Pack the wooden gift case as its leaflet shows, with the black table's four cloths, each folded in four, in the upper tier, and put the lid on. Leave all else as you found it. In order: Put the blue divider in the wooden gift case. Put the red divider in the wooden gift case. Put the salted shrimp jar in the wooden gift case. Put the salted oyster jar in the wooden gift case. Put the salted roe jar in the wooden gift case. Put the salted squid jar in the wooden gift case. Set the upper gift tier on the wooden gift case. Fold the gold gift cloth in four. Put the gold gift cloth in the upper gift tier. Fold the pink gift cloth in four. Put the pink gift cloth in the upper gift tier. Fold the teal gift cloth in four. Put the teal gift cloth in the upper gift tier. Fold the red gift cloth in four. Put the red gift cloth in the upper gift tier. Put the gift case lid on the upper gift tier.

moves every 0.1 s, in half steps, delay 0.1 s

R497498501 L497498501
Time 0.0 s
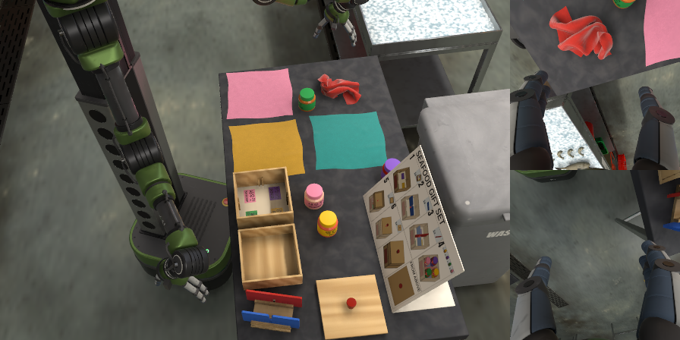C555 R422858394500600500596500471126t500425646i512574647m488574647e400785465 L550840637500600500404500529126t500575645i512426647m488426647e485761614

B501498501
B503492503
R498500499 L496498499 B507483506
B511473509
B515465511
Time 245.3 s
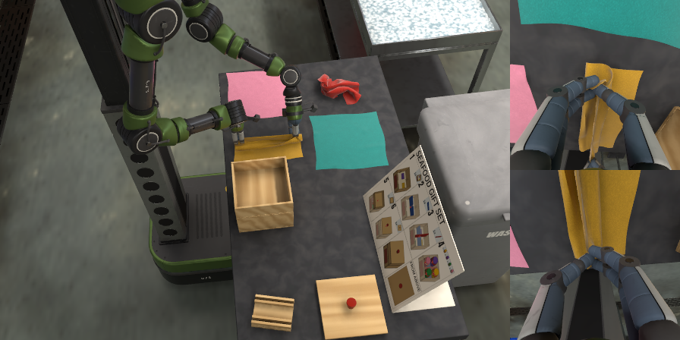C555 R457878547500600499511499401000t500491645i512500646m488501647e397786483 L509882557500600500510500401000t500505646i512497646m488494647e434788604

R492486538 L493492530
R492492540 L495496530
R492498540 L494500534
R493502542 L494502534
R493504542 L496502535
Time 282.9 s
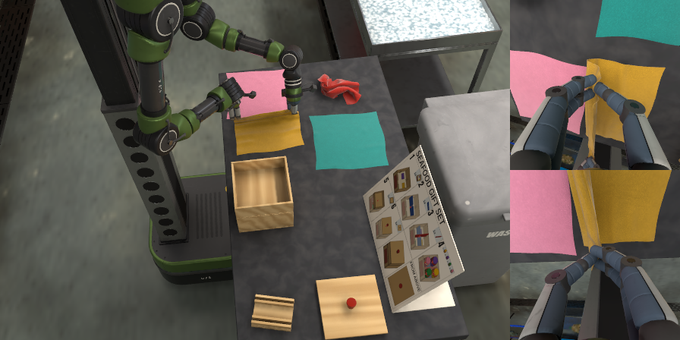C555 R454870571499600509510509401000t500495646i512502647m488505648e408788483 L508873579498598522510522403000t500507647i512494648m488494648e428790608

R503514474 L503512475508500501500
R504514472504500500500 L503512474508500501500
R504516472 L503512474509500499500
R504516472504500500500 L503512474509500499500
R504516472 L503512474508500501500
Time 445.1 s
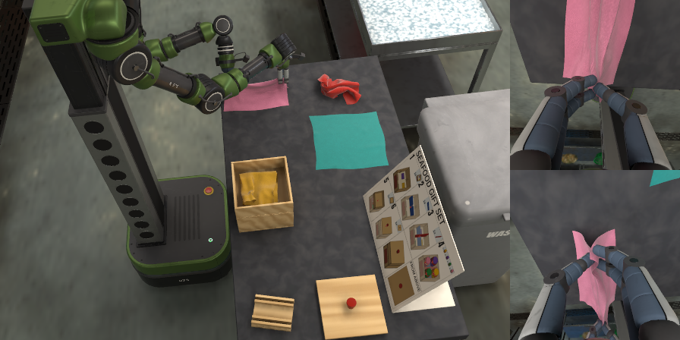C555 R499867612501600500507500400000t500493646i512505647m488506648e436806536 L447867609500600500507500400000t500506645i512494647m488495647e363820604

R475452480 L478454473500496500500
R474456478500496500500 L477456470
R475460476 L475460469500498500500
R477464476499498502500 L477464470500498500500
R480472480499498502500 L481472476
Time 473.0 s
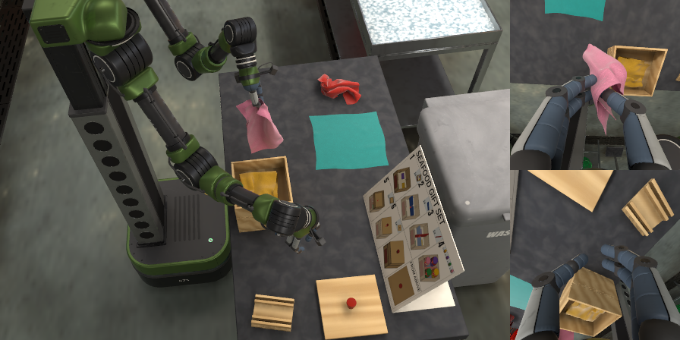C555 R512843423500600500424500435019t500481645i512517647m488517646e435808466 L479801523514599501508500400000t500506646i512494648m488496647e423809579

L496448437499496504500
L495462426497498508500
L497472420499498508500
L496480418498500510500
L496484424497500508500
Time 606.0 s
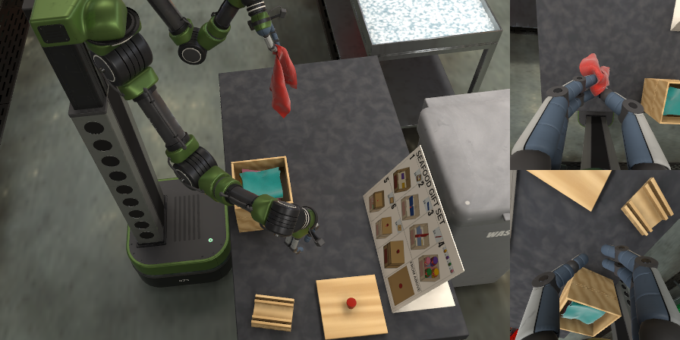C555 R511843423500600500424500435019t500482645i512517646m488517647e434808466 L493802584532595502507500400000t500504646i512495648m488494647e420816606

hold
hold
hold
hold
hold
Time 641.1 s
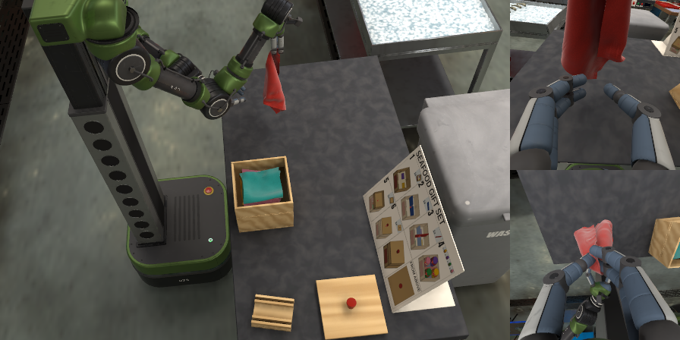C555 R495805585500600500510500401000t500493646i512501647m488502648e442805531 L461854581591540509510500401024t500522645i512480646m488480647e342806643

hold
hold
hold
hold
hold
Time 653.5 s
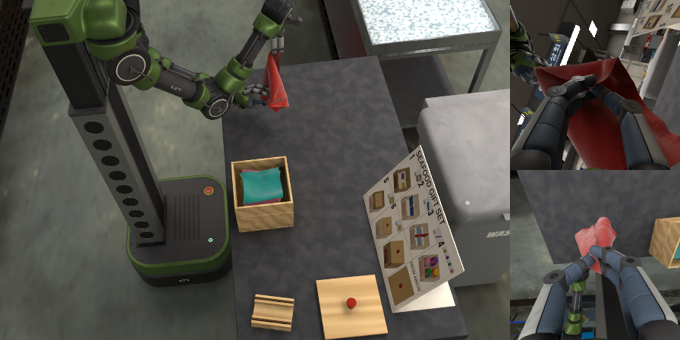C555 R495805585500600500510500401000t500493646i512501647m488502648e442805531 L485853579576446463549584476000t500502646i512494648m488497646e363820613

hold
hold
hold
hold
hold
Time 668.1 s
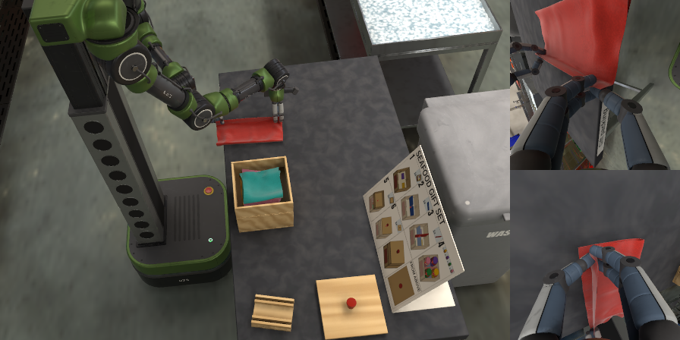C555 R494887579503594466509466406000t500493646i512501647m488502647e428813527 L436888580571570502430571497000t500501645i512494648m488497646e359812645

hold
Rt500512494i500492496m500490495 Lt500490494i500512494m500508496
Rt500502497i500502498m500500497 Lt500501498i500502497m500499499
Rt500492499i500513500m500512499 Lt500514500i500492498m500489500
Rt500488500i500515500m500514499 Lt500517501i500489499m500486500
Rt500487501i500516501m500515500 L499498497t500517501i500488500
Rt500493501i500509501m500508501 Lt500508500i500493500
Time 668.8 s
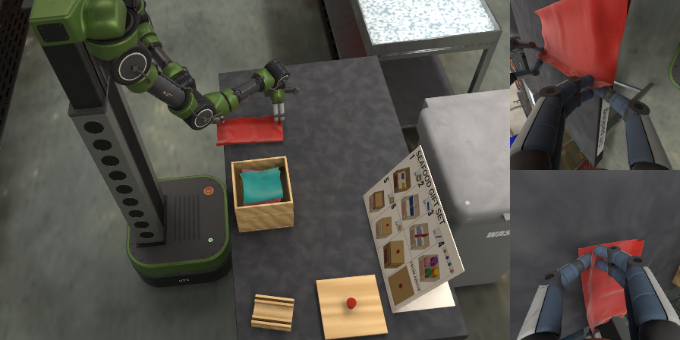C555 R494887579504594466509466406006t500487645i512510646m488510646e428813527 L436888580571570502430571497006t500512645i512488646m488489646e359812645

Ri500504500 Lt500503500i500498500
hold
hold
hold
Lt500499500
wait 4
R499498497 L500500496
hold
hold
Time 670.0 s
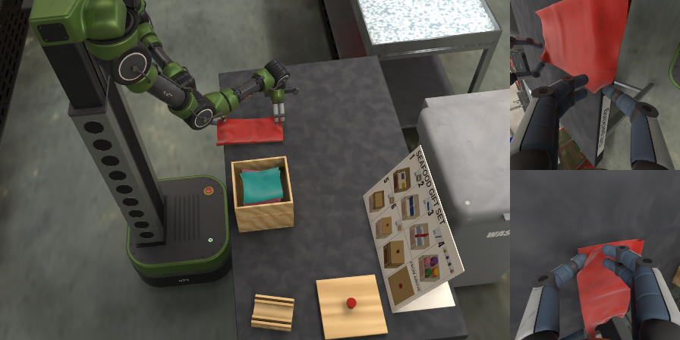C555 R494887579503594466509466406021t500480646i512518646m488518647e428813527 L436888580571570502430571497020t500519645i512482646m488482646e359812645

hold
R499496497 L494498500
R498490499502500501500 L491496501
R497482501506500502500 L484496503500498500500
R498476506510498502500 L477494504
R497472508513498500500 L472494507502498501500
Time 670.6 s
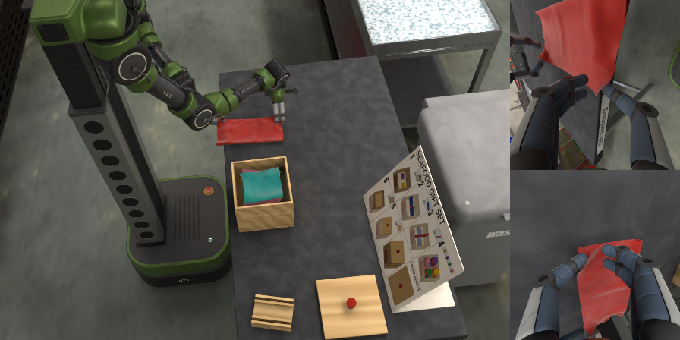C555 R494886579503594467510467406021t500480646i512518646m488518647e428813526 L436887580571570502430571497020t500519645i512482646m488482646e359812646

R498472506513498500500 L472494507502498501500
R499476504510500502500 L479494505
R499484502 L484496503
R499490502504500501500
hold
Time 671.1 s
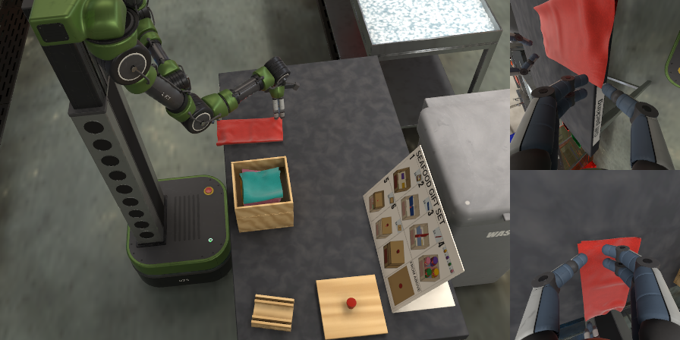C555 R494881581503597475511475404021t500480646i512518646m488518647e427814524 L431886582571571504430571497020t500519645i512482646m488482646e361810651

hold
hold
R499488491502502501500 L496500494t500505500i500495500m500496500
R501474481506502500500 L493504489500498500500t500510500i500490500m500490500
R504450465513504500500 L488508481
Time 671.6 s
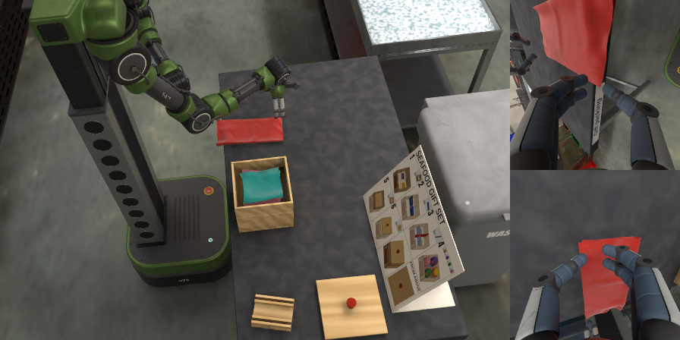C555 R494879581502597476510476403021t500480646i512518646m488518647e427814524 L430886582571571504429571497024t500521645i512480647m488480646e361810651

R506430449516504502500 L484512473
R510414433518506502500 L483516466499498502500
R509410422518508502500 L485520460499496502500
R513414413516510502500 L492522459
R514420405515512501500 L498522459500496500500
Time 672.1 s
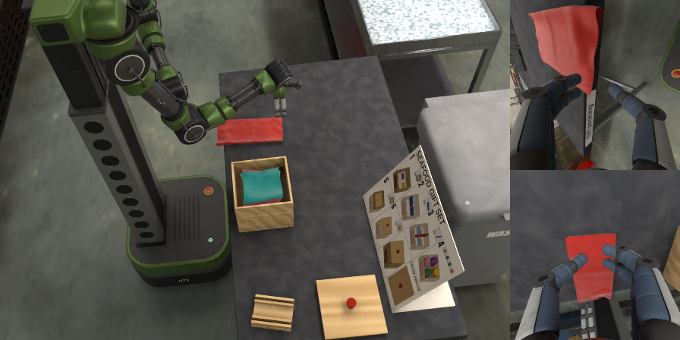C555 R496864569501599488506488401021t500480646i512518646m488518647e423817516 L427890576570571505429570495039t500529645i512472647m488472646e368812650

R516426397511512500500 L506520462500496500500
R517428395508512501500 L509518463500494500500
R518432394508514501500 L506516472
R518434394508514501500 L505510481
R519446390506516500500 L502506490
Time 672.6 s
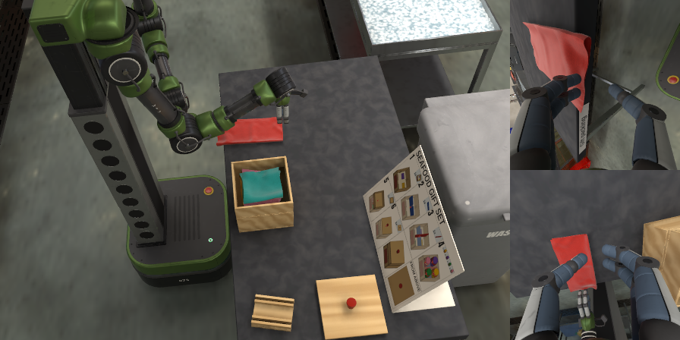C555 R499848547500600497497497400021t500480646i512518646m488518647e420819508 L428894568570571508429570493039t500529645i512472647m488472646e374816643

R518456387504518501500
R519472384502520501500
R521482380500522500500
R523490379498524499500
R524492377498526499500
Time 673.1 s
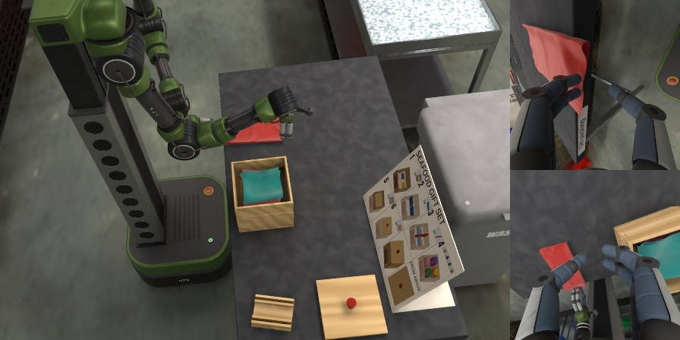C555 R503841523500600501483501401021t500480646i512518646m488518647e421819502 L429895567570571507429570493039t500529645i512472647m488472646e374816642

R523492379498526499500
R522492378500526500500
R522492378500524500500
R520494377498524499500
R516498376497524501500
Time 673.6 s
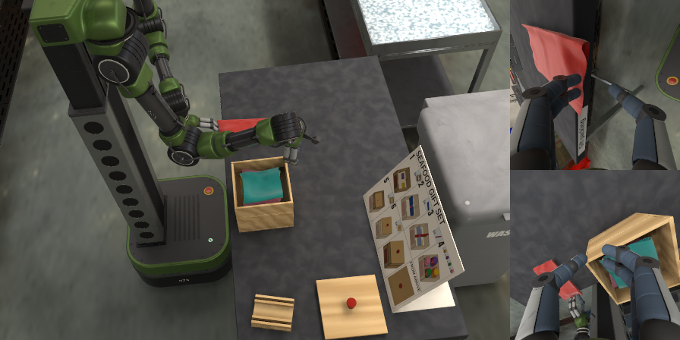C555 R507840499500600501466501406021t500480646i512518646m488518647e423819495 L429895567570571507429570493039t500529645i512472647m488472646e374816642

R512500374497524501500
R508504375498524499500
R505504376498524499500
R503506375498524499500
R505504376500524500500
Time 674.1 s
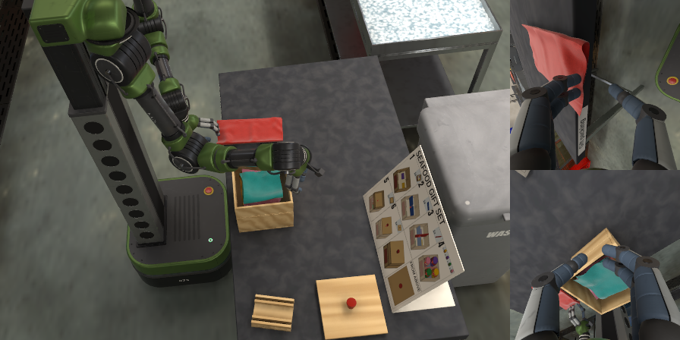C555 R510840470500600500449500414021t500480646i512518646m488518647e427817487 L429895567570571507429570493039t500529645i512472647m488472646e374816642

R505504376498524499500
R505506376498524499500
R503506377498524499500
R503504377498524499500
R503504382498524499500
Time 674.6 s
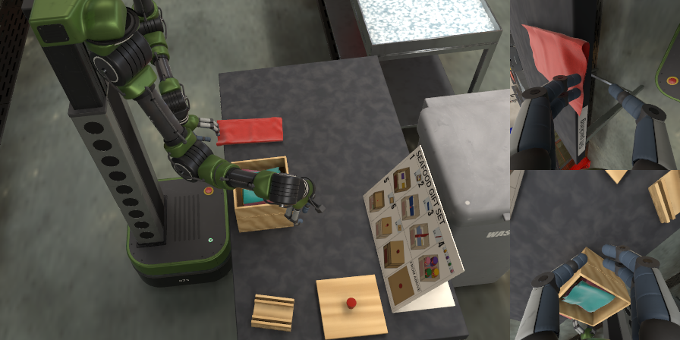C555 R511842445500600500436500424021t500480646i512518646m488518647e431813477 L429895567570571507429570493039t500529645i512472647m488472646e374816642

R503504393498522499500
R501502415498516499500
R501500441498512499500
R498500470
hold
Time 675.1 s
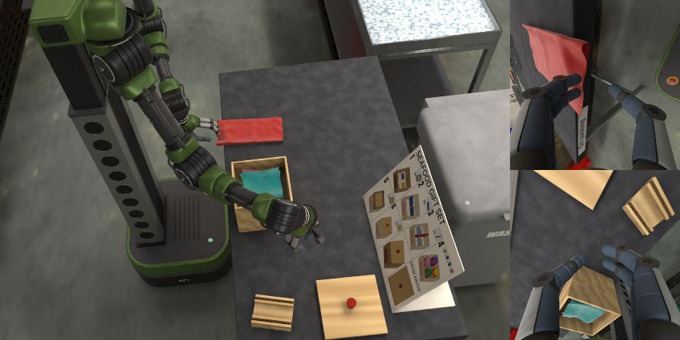C555 R511843423500600500425500434021t500480646i512518646m488518647e434808467 L429895567570571508429570493039t500529645i512472647m488472646e374816642

hold
R497496501500500500500
hold
hold
hold
R499498504
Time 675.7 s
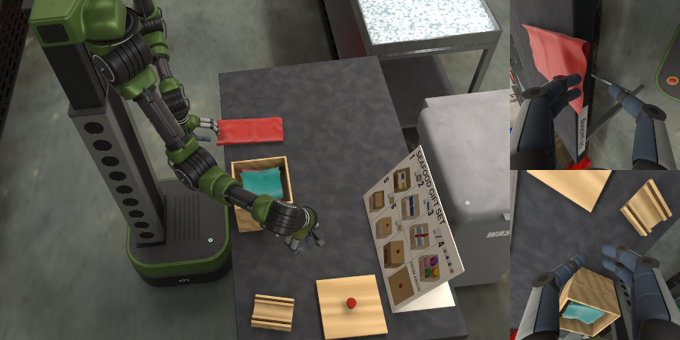C555 R511843422500600500424500435021t500480646i512518646m488518647e435808466 L429895567570571508429570493039t500529645i512472647m488472646e374816642

R498498506
R499498508 L499500504
hold
hold
hold
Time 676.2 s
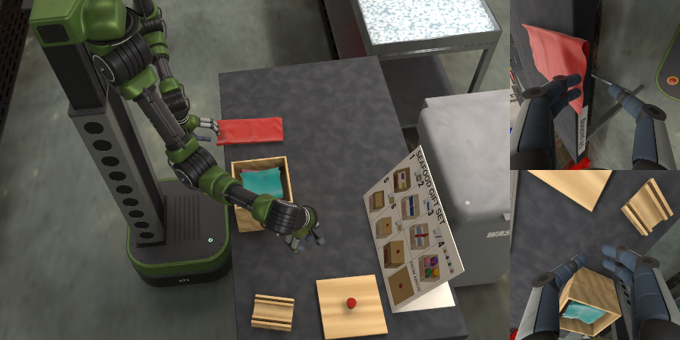C555 R511843423500600500424500435021t500480646i512518646m488518647e435808466 L429895567570571508429570493039t500529645i512472647m488472646e374816642

Lt500498500i500497500m500497500
Lt500496502i500490501m500490501
Lt500496502
Lt500495502i500490501m500490501
Lt500493500i500490500m500490500
Lt500492499i500490500m500490500
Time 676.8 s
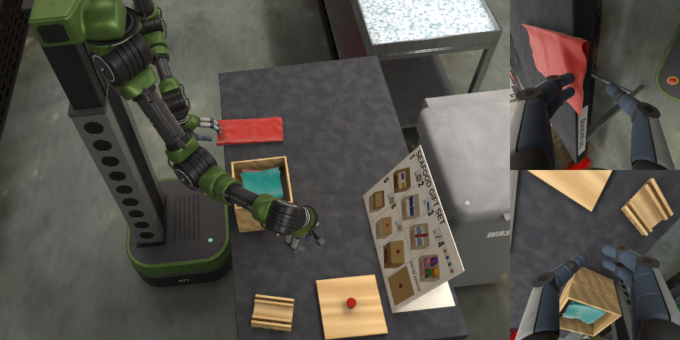C555 R511843423500600500424500435021t500480646i512518646m488518647e435808466 L429895567570571508429570493045t500525647i512463648m488462648e374816642

Lt500491499i500490500m500490500
Lt500492499i500491499m500491499
Lt500492499i500492499m500492499
hold
hold
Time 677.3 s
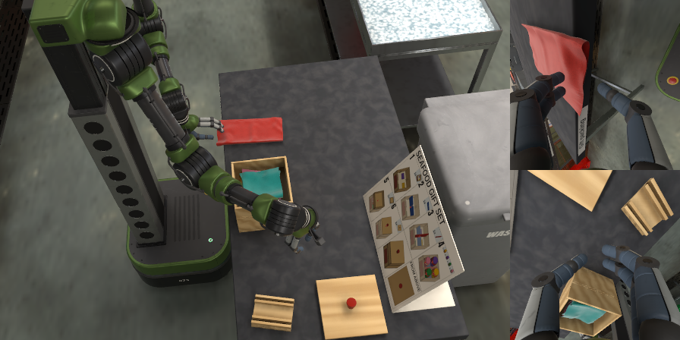C555 R511843423500600500424500435021t500480646i512518646m488518647e435808466 L429895567570571508429570493046t500511646i512448647m488448647e374816642

L504500501
L511502500
L520504499
L529506498
L532502501499500497500
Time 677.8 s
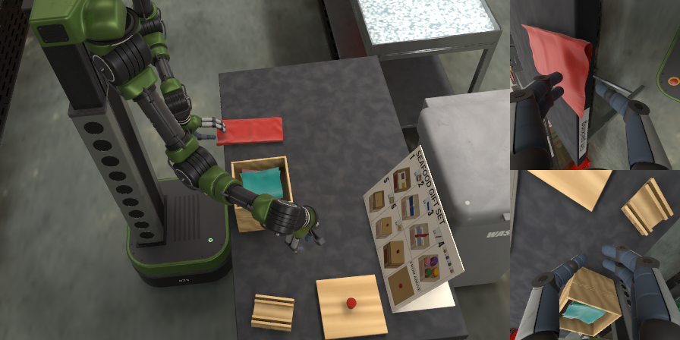C555 R511843423500600500424500435021t500480646i512518646m488518647e435808466 L431895567570571508429570493046t500509646i512446647m488446647e373817641

L533496504
L524488505
L516480504500500500500
L508474501
L506470502499500502500
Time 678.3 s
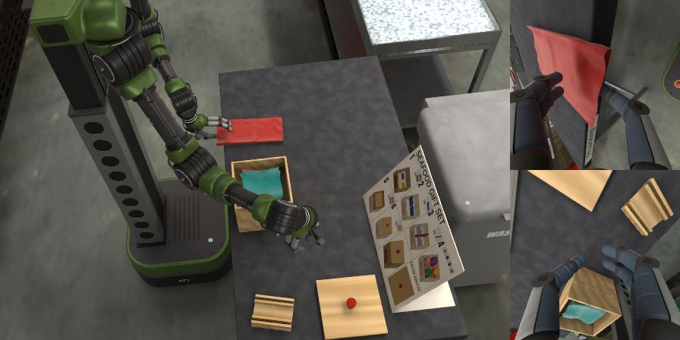C555 R511843423500600500424500435021t500480646i512518646m488518647e435808466 L437893567570571507430571492046t500509646i512446647m488446647e371817638

L506474502500500504500
L506478502500500506500
L504484501500500506500
L502488501498500506500
L499494502499500504500
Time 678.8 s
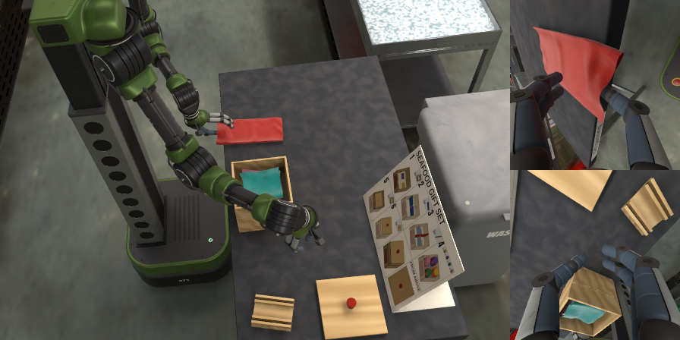C555 R511843423500600500424500435021t500480646i512518646m488518647e435808466 L438889567568573507427568492046t500509646i512446647m488446647e369817637

hold
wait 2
L501498503499500502500
L504498501500500506500
L508496503500500511500
L512496502499500515500
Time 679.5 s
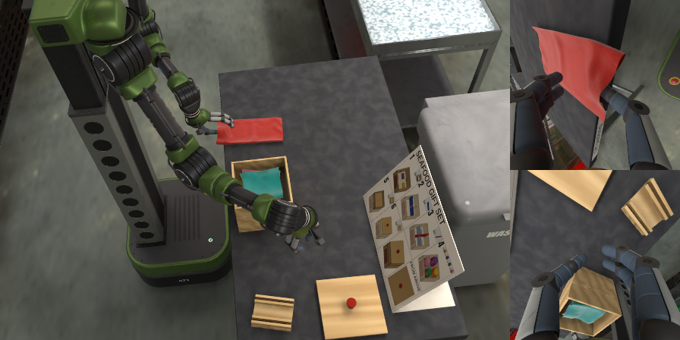C555 R511843423500600500424500435021t500480646i512518646m488518647e435808466 L439888567566575506425566492046t500509646i512446647m488446647e368817636

L514496503498500516500
L512496502498500518500
L509496503498500518500
L509496503498500518500
L508498503497500514500
